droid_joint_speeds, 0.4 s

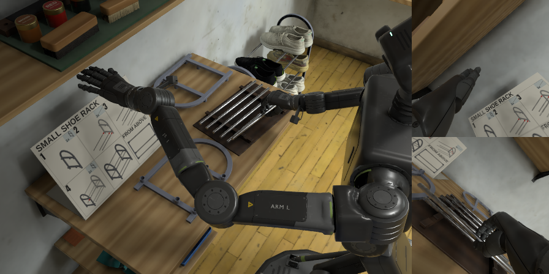R joints -37 47 6 121 -17 -38 67, 348 -422 67, 39 -15 -91, 88 -23 42, 5, tips 16 36 125, 22 57 126, 4 56 125, -13 53 121, -27 53 109. L joints 80 12 -63 62 30 -44 39, 738 15 389, 54 -16 -83, -79 24 -56, 30, tips 55 -104 75, 27 -144 96, 5 -154 102, -18 -145 98, -39 -120 89. Torso joints 380. Base. Camera 195 765 1170, 22 -65 -73, -95 -32 0

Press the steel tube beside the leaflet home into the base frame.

[0.62, 0.10, -0.37, 0.09, 0.39, -0.32, 0.02, 1.00, 0.000, 0.000, 0.000, 0.000, 0.000, 0.000, 0.000, 0.000, 0.000, 0.000, 0.000, 0.000, 0.000, 0.000, 0.000, 0.03, 0.02, -0.07, 0.00, 0.03, 0.02, 0.05, 0.69, 0.000, 0.000, 0.000, 0.000, 0.000, 0.000, 0.000, 0.000, 0.000, 0.000, 0.000, 0.000, 0.000, 0.000, 0.000, 0.001, 0.000, 0.000, 0.000]
